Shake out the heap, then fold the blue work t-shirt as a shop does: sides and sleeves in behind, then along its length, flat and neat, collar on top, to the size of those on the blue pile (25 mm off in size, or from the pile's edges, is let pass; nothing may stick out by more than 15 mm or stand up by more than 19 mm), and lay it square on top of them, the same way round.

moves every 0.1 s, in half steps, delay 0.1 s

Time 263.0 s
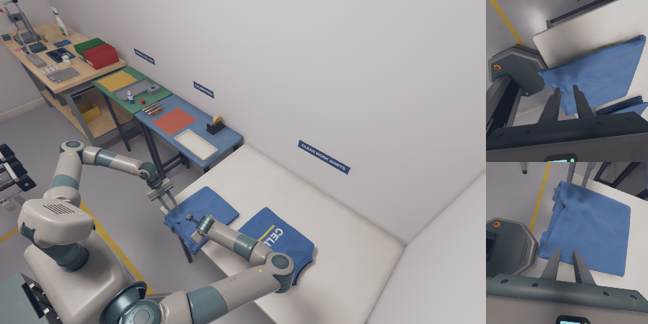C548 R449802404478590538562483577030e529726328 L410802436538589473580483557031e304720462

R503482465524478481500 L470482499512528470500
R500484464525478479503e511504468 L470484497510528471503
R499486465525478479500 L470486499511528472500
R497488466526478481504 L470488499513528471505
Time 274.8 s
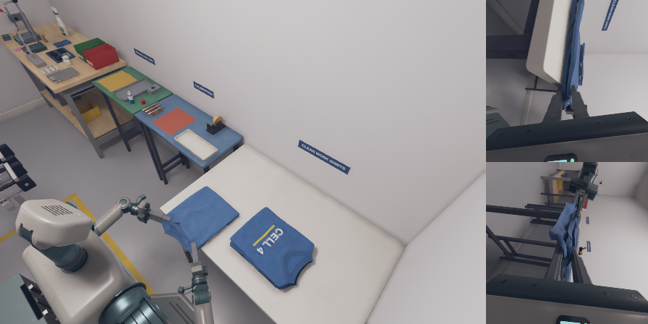C548 R438818397475511596501401511022e473795250 L403818430595517473521403511020e296797375

hold
hold
hold
L497498499
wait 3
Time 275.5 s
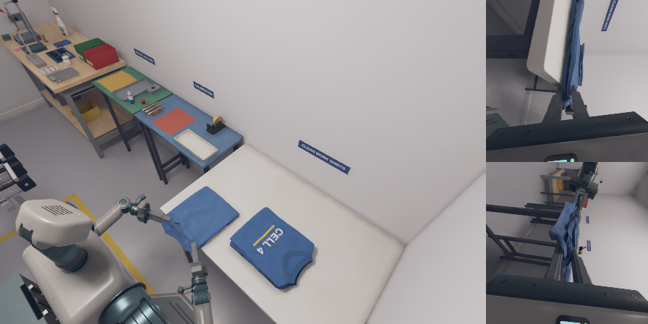C548 R438818397476511596501401511022e472796250 L403818430595517473521403511020e295797375

hold
hold
hold
hold
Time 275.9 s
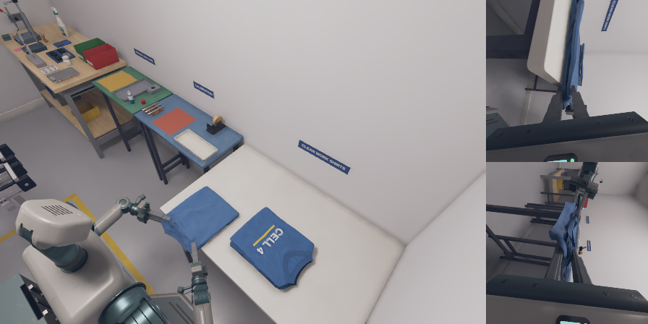C548 R438818397476511596501401511022e472796250 L403818430595517473521403511020e295797375

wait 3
R499498498500500500490 L499498498502500499490
R499500498 L499496498502500499490
hold
hold
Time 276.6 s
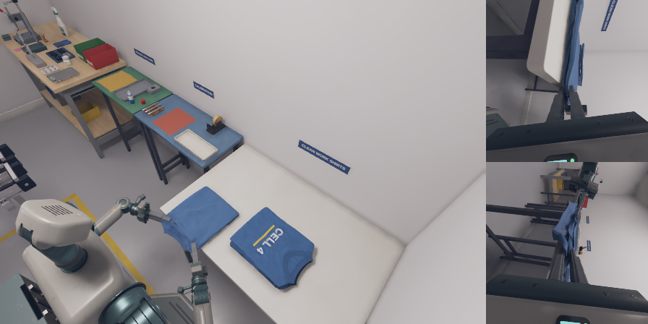C548 R438818397476511596501401511013e472796250 L403818430595517474520403511011e295797375

R499498498502500499494 L499498498500498500494
R499498498502500499494 L499498498500498500494
hold
hold
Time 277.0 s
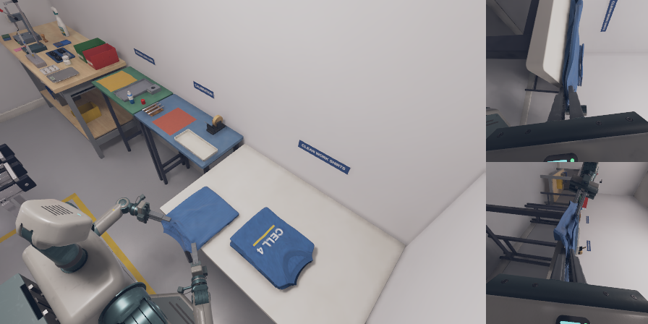C548 R438818397476510596501401511009e472796250 L403818430595517474520403511009e295797375

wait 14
R501494497497500504500 L497494499499500503500
R501490497494500505500 L498490501496500506500
R502484499491500509500 L498484501495500509500
R500480500489498510500e492502497 L501480502494500510500
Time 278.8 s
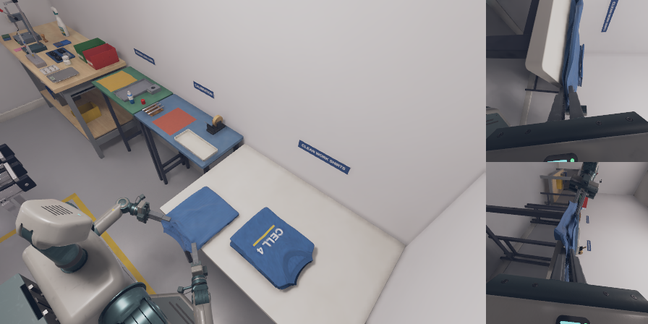C548 R438817396475511596502401512009e472796250 L402817430595518474522403512009e295797375

R501476502486498512500e488504499 L503476501492500511500
R503472501485498514500e489504501 L504472503490500512500
R503466501481498516500e491506504 L502468504489498514500
R504464503480498519500e494506510 L503462505490498516500
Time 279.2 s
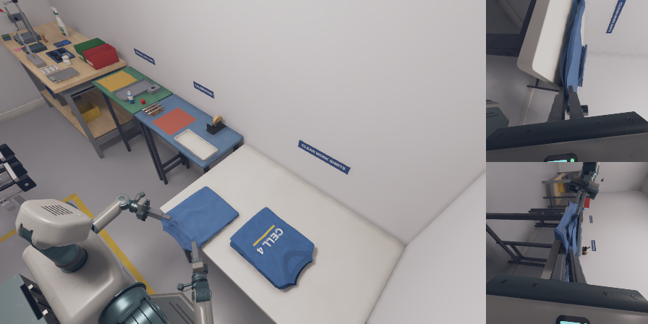C548 R438814397474517595509402520009e470796249 L403814430594523473528405516009e292795378

R504458505478498519500e491510518 L504456507488500517500
R505454506478500519500 L506454508485500519500
R507450510478500519500 L508452512483502520500
R510450511477502522500 L509450513484502521500
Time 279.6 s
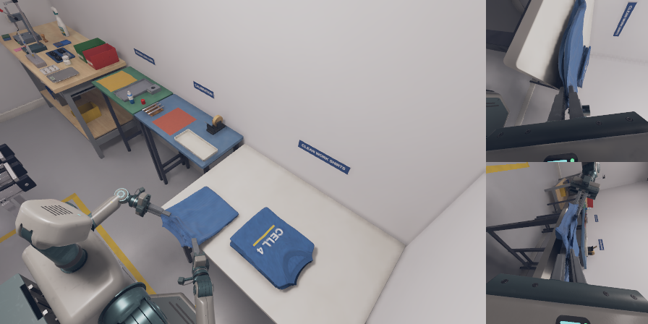C548 R439807398470526592519407532009e469798252 L404807432591530472537410523009e289791385

R511448513477502522500 L510448515484502521500
R511448513477502522500 L512446514484502521500
R512446514477502520500 L512446514481502520500
R511444513477502520500 L512444516481502520500
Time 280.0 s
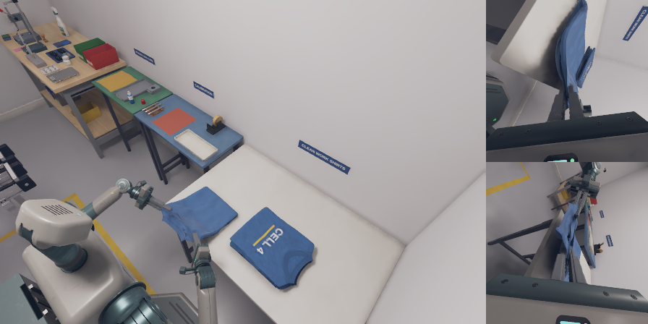C548 R441798400467534588531416544009e469800260 L405798435586539467549418531009e287786398

R511442513477502520500 L511442517481502520500
R510442511477502522500 L511442517484502521500
R509442509477500522500 L512440514484500521500
R506442508477500522500e554482578 L511440513481500520500
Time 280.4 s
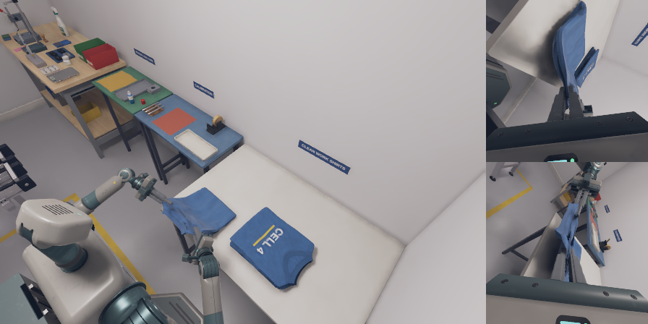C548 R443789403464542583541427555009e473801272 L407789438581545461558429539009e289780412

R504440507477502522500e556478577 L510438511479500521500
R503438505477502522500e549478578 L508438512478498519500
R501436506477502522500e540478581 L506436513477498520500
R499434507477502522500e538478582 L504436513477496520500
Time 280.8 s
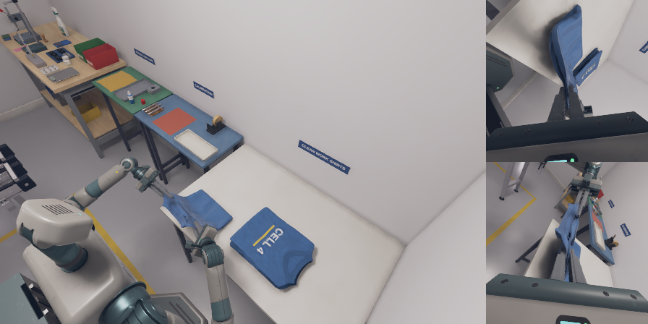C548 R443779405458548577551442564009e481798285 L409779440575550456566442547009e293773425

R496434506478502524500 L503434514477498520500
R496434506478502524500 L502432513477498520500
R495432507480502523500 L502432513477498520500
R495432507479502521500 L499432512477496522500
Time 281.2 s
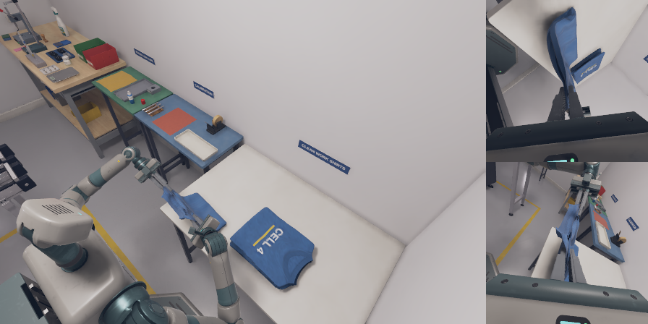C548 R443768407452552571558458569009e487793300 L410768443569551450572458555009e297766436

R490434507479502521500 L496434511477496522500
R489436505477504522500 L495436512477496520500
R487438504482504522500e508470572 L492436511478498519500
R482438504484506521500e502472568 L489438510482498518500
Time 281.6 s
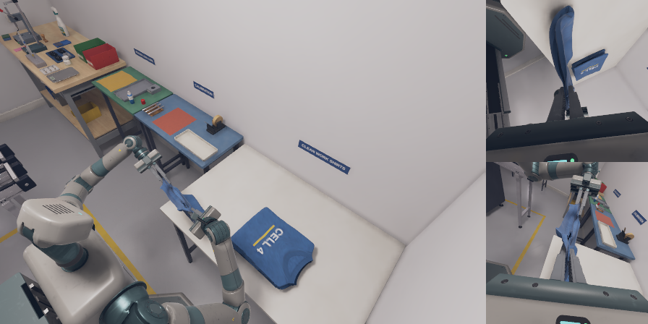C548 R442757408447554565564475573009e492787313 L410757446564553444575475562009e301758444

R474436506486508518500e496472569 L484436512486500518500
R466434508487510515500e494468574 L477436516488500517500
R457434508489510514500 L471434519490500516500
R449436509489510514500 L466436521490500516500
